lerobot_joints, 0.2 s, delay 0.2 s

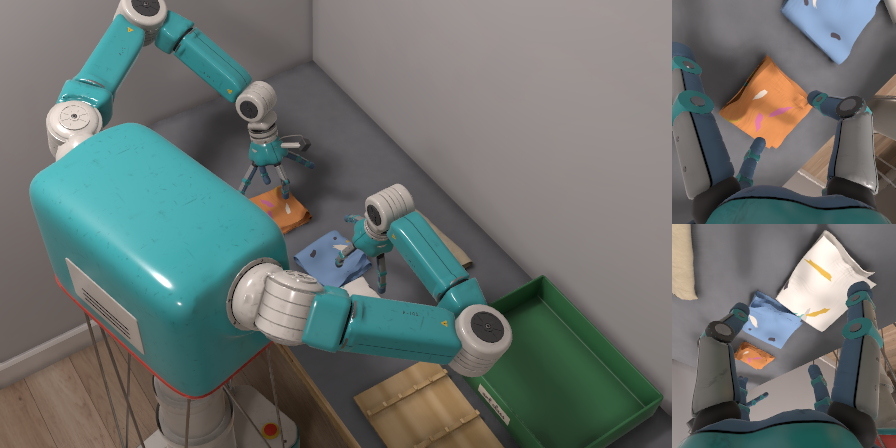R joints 51 60 -48 131 -102 82 98, 357 -175 151, 8 30 -95, -93 37 4, 97, tips 0 -56 127, 82 0 119, 0 55 127, -82 0 119. L joints 92 51 -104 111 -79 45 -35, 398 120 101, -7 -29 -95, -24 -92 30, 69, tips 0 41 123, 97 0 108, 0 -42 123, -96 0 109. Torso joints 428. Base. Camera -490 -829 1484, 49 43 -76, 67 -74 2
{"right_j1.pos": 50.7, "right_j2.pos": 59.6, "right_j3.pos": -48.2, "right_j4.pos": 131.1, "right_j5.pos": -101.9, "right_j6.pos": 82.2, "right_j7.pos": 98.1, "right_grip.pos": 77, "right_thumb_x.pos": 0.0, "right_thumb_y.pos": -56.0, "right_thumb_z.pos": 127.1, "right_index_x.pos": 82.4, "right_index_y.pos": 0.0, "right_index_z.pos": 118.8, "right_middle_x.pos": 0.0, "right_middle_y.pos": 54.6, "right_middle_z.pos": 126.8, "right_ring_x.pos": -82.4, "right_ring_y.pos": 0.0, "right_ring_z.pos": 118.8, "left_j1.pos": 92.5, "left_j2.pos": 51.1, "left_j3.pos": -103.8, "left_j4.pos": 110.5, "left_j5.pos": -78.6, "left_j6.pos": 45.3, "left_j7.pos": -35.3, "left_grip.pos": 55, "left_thumb_x.pos": 0.0, "left_thumb_y.pos": 41.3, "left_thumb_z.pos": 123.2, "left_index_x.pos": 96.5, "left_index_y.pos": 0.0, "left_index_z.pos": 108.2, "left_middle_x.pos": 0.0, "left_middle_y.pos": -41.5, "left_middle_z.pos": 123.1, "left_ring_x.pos": -96.2, "left_ring_y.pos": 0.0, "left_ring_z.pos": 108.6, "t1.pos": 428.5, "forward.pos": 0.0, "left.pos": 0.0, "turn_left.pos": 0.0}

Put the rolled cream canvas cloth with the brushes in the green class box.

{"right_j1.pos": 50.7, "right_j2.pos": 59.6, "right_j3.pos": -48.2, "right_j4.pos": 131.1, "right_j5.pos": -101.9, "right_j6.pos": 82.2, "right_j7.pos": 98.1, "right_grip.pos": 100, "right_thumb_x.pos": 0.0, "right_thumb_y.pos": -73.5, "right_thumb_z.pos": 123.3, "right_index_x.pos": 73.1, "right_index_y.pos": 0.0, "right_index_z.pos": 122.7, "right_middle_x.pos": 0.0, "right_middle_y.pos": 72.3, "right_middle_z.pos": 123.0, "right_ring_x.pos": -73.2, "right_ring_y.pos": 0.0, "right_ring_z.pos": 122.8, "left_j1.pos": 92.5, "left_j2.pos": 51.1, "left_j3.pos": -103.8, "left_j4.pos": 110.5, "left_j5.pos": -78.6, "left_j6.pos": 45.3, "left_j7.pos": -35.3, "left_grip.pos": 55, "left_thumb_x.pos": 0.0, "left_thumb_y.pos": 41.6, "left_thumb_z.pos": 123.3, "left_index_x.pos": 96.6, "left_index_y.pos": 0.0, "left_index_z.pos": 108.1, "left_middle_x.pos": 0.0, "left_middle_y.pos": -42.1, "left_middle_z.pos": 123.1, "left_ring_x.pos": -96.8, "left_ring_y.pos": 0.0, "left_ring_z.pos": 108.3, "t1.pos": 428.5, "forward.pos": 0.0, "left.pos": 0.0, "turn_left.pos": 0.0}
